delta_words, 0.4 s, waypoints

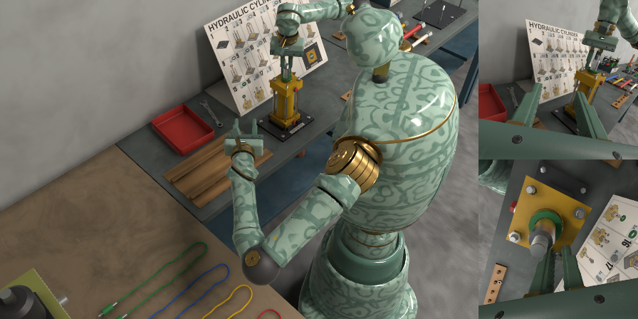R 126 1061 1409, 0 100 0, -99 0 16, 12. L -19 1036 1113, 5 3 100, 100 0 -5, 44. Base. Camera 1271, -3 73 68, 100 4 0

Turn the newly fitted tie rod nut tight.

R right 1 down 1 cw 54 close 12 L right 0 ccw 1 B500500500
